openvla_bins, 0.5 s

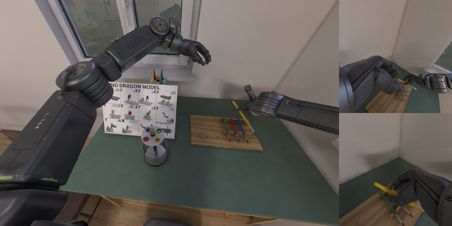R 342 -17 583, -32 22 92, 91 -19 36, 14, tips 12 24 105, 20 50 106, 5 51 105, -8 35 51, -18 34 46. L 136 -195 456, 61 80 -2, -69 51 -52, 19, tips 13 -24 104, 20 -55 105, 5 -55 105, -8 -34 56, -18 -33 50. Base. Camera 1395, 0 -72 -69

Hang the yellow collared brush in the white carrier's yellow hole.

66 108 70 167 85 95 0 128 128 128 128 128 128 128 128 128 128 128 128 128 128 128 151 171 140 128 128 128 61 128 128 128 128 128 128 128 128 128 128 128 128 128 128 128 128 128 128
